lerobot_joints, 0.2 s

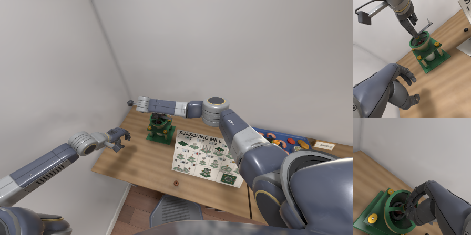R joints -6 72 -90 53 37 -80 92, 604 28 228, -1 -3 -100, 91 -41 0, 17, tips 14 30 124, 23 62 125, 6 62 125, -10 43 56, -22 42 50. L joints 75 70 -112 109 50 -41 23, 444 220 221, 0 -1 -100, -90 43 -1, 30, tips 15 -24 124, 24 -69 126, 6 -70 125, -10 -40 66, -21 -39 59. Torso joints 821. Base. Camera 109 -11 816, 61 -10 -79, -17 -99 0
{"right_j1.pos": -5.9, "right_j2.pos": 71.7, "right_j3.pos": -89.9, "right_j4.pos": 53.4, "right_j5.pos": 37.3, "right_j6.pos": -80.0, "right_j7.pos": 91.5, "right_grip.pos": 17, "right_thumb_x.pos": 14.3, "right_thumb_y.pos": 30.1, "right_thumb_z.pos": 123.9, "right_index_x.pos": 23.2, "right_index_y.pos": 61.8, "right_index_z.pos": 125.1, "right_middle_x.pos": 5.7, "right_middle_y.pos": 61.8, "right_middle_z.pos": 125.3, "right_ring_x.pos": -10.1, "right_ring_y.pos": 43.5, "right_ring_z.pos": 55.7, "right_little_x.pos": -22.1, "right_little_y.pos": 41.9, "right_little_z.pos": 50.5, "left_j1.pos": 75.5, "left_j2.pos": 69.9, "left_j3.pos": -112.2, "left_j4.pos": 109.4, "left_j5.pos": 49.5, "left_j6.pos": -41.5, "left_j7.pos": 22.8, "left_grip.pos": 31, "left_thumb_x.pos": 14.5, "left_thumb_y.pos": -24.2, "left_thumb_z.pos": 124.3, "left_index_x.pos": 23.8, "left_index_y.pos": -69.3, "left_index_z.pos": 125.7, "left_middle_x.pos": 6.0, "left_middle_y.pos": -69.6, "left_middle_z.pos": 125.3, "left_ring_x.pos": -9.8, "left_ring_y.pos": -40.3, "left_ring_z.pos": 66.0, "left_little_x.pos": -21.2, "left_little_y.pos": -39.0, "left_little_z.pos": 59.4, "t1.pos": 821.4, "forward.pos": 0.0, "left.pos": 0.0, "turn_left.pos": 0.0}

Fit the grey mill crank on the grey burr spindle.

{"right_j1.pos": -8.7, "right_j2.pos": 71.6, "right_j3.pos": -88.6, "right_j4.pos": 49.5, "right_j5.pos": 37.4, "right_j6.pos": -83.0, "right_j7.pos": 94.8, "right_grip.pos": 2, "right_thumb_x.pos": 16.3, "right_thumb_y.pos": 49.2, "right_thumb_z.pos": 117.9, "right_index_x.pos": 22.7, "right_index_y.pos": 53.0, "right_index_z.pos": 122.1, "right_middle_x.pos": 5.4, "right_middle_y.pos": 52.0, "right_middle_z.pos": 121.2, "right_ring_x.pos": -10.2, "right_ring_y.pos": 43.7, "right_ring_z.pos": 55.6, "right_little_x.pos": -21.7, "right_little_y.pos": 41.9, "right_little_z.pos": 50.4, "left_j1.pos": 75.4, "left_j2.pos": 69.9, "left_j3.pos": -112.2, "left_j4.pos": 109.4, "left_j5.pos": 49.4, "left_j6.pos": -41.6, "left_j7.pos": 22.8, "left_grip.pos": 32, "left_thumb_x.pos": 14.7, "left_thumb_y.pos": -23.6, "left_thumb_z.pos": 124.3, "left_index_x.pos": 23.1, "left_index_y.pos": -70.0, "left_index_z.pos": 125.7, "left_middle_x.pos": 6.0, "left_middle_y.pos": -69.5, "left_middle_z.pos": 125.2, "left_ring_x.pos": -9.9, "left_ring_y.pos": -40.7, "left_ring_z.pos": 65.8, "left_little_x.pos": -21.5, "left_little_y.pos": -39.7, "left_little_z.pos": 58.6, "t1.pos": 821.5, "forward.pos": 0.1, "left.pos": 0.0, "turn_left.pos": 0.0}
